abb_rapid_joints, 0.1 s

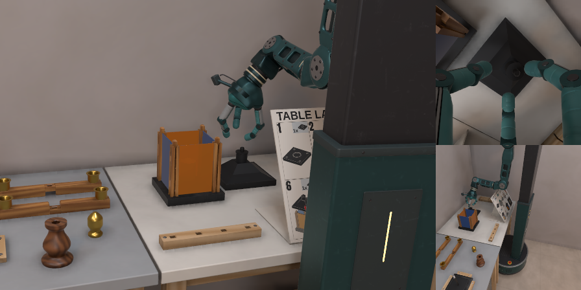R joints -8 -1 97 40 -88 72, 419 119 906, 32 6 -95, 34 -94 5, 47, tips 0 -32 153, 28 16 153, -28 16 152. Torso joints 845. Base. Camera -1012 539 1350, 92 -24 -31, -23 -97 5
MoveAbsJ [-7.7,-1.0,96.6,40.0,-87.9,71.7], vmax, fine, tool0;
g_MoveTo 47.5;
Set_thumb [0.0,-32.1,152.6];
Set_index [27.7,16.0,152.8];
Set_middle [-27.7,16.0,152.4];
Set_torso [844.9];
Set_base [0.0,0.0,0.0];

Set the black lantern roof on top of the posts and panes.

MoveAbsJ [-7.1,3.5,87.7,35.4,-88.5,69.6], vmax, fine, tool0;
g_MoveTo 48.3;
Set_thumb [0.0,-32.4,152.6];
Set_index [28.3,15.8,152.9];
Set_middle [-28.0,16.7,152.4];
